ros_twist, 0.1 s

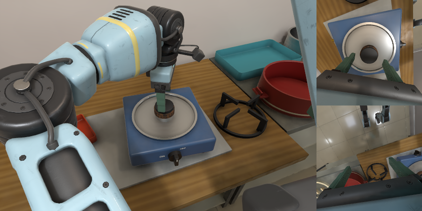R 340 -134 1070, 0 0 -100, 0 100 0, 110. L 572 162 967, 0 0 -100, -91 42 0, 80. Base. Camera 147 273 1351, 71 -15 -69, -24 -97 -3

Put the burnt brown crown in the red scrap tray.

right_twist: {linear: {x: 0.000, y: 0.000, z: 0.000}, angular: {x: 0.00, y: 0.00, z: 0.00}}
right_gripper: {position: 0.110}
left_twist: {linear: {x: 0.000, y: 0.002, z: -0.037}, angular: {x: 0.00, y: 0.00, z: 0.00}}
left_gripper: {position: 0.080}
cmd_vel: {linear: {x: 0.000, y: 0.000}, angular: {z: 0.00}}
